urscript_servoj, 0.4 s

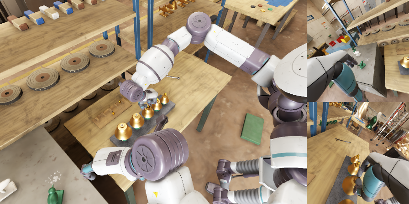R joints 132 19 -117 92 -70 105 8, 677 -81 145, 1 0 -100, -53 -85 0, 0, tips 25 43 132, 28 71 135, 9 54 81. L joints 107 75 -44 123 75 -102 54, 593 399 437, 0 -1 -100, -97 -24 0, 119, tips 21 14 152, 30 -130 154, 6 -130 154. Torso joints 437. Base. Camera 445 544 992, 20 -61 -77, -94 -34 3
servoj([2.3119, 0.3340, -2.0436, 1.6052, -1.2272, 1.8247, 0.1450]) # right
rq_move(255) # right
set_thumb([0.025, 0.043, 0.132]) # right
set_index([0.028, 0.071, 0.135]) # right
set_middle([0.009, 0.054, 0.081]) # right
servoj([1.8740, 1.3057, -0.7680, 2.1474, 1.3121, -1.7815, 0.9372]) # left
rq_move(0) # left
set_thumb([0.021, 0.014, 0.152]) # left
set_index([0.030, -0.130, 0.154]) # left
set_middle([0.006, -0.130, 0.154]) # left
set_torso([0.437])
set_base([0.000, 0.000, 0.0000])

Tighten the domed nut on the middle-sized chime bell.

servoj([2.2569, 0.3972, -2.0177, 1.4433, -0.8577, 1.7070, 0.7741]) # right
set_thumb([0.025, 0.050, 0.130]) # right
set_index([0.029, 0.062, 0.131]) # right
set_middle([0.009, 0.056, 0.079]) # right
servoj([1.8733, 1.3054, -0.7684, 2.1486, 1.3122, -1.7812, 0.9387]) # left
set_base([0.000, 0.000, 0.0003])
